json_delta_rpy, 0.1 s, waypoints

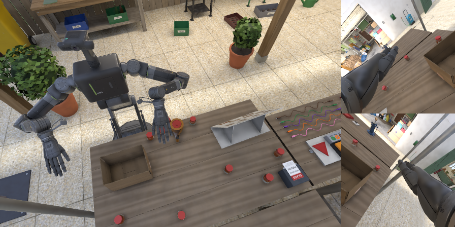R 469 -269 364, 24 4 -97, 96 13 24, 30, tips 55 104 74, 27 145 96, 5 153 102, -17 142 101, -40 124 85. L 468 271 364, 24 -3 -97, -96 14 -25, 30, tips 55 -104 74, 26 -143 97, 5 -154 102, -17 -145 97, -40 -123 85. Base. Camera 946 230 1281, -52 12 -84, 30 95 -5

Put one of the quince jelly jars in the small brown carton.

{"right": {"position": {"x": -1.0, "y": 0.0, "z": 0.8}, "rotation": {"roll": 0.6, "pitch": 0.3, "yaw": -0.4}, "thumb": {"thumb_x": -0.6, "thumb_y": 0.4, "thumb_z": 0.1}, "index": {"index_x": -0.1, "index_y": 0.3, "index_z": 0.2}, "middle": {"middle_x": -0.1, "middle_y": 0.0, "middle_z": 0.0}, "ring": {"ring_x": -0.3, "ring_y": 3.1, "ring_z": -4.1}, "little": {"little_x": -0.2, "little_y": 1.2, "little_z": -1.0}}, "left": {"position": {"x": -0.8, "y": -0.8, "z": 0.7}, "rotation": {"roll": -0.5, "pitch": 0.6, "yaw": 0.3}, "grip": 0.30, "thumb": {"thumb_x": 0.3, "thumb_y": 0.0, "thumb_z": 0.5}, "index": {"index_x": -0.1, "index_y": 0.0, "index_z": 0.0}, "middle": {"middle_x": -0.1, "middle_y": 0.0, "middle_z": 0.0}, "ring": {"ring_x": 0.0, "ring_y": 1.0, "ring_z": 1.0}, "little": {"little_x": 0.0, "little_y": -0.1, "little_z": 0.2}}, "base": {"forward": 0.4, "left": 4.4, "turn_left": -1.9}}
